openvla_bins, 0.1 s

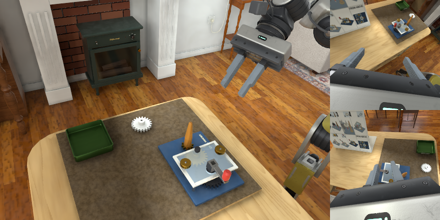R 146 -50 561, -56 83 1, -72 -50 48, 32. L 439 119 425, -75 38 53, 25 -58 77, 110. Base. Camera 601, 4 -77 -64

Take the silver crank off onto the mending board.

128 146 131 132 135 130 75 128 128 128 128 128 128 255 128 128 128
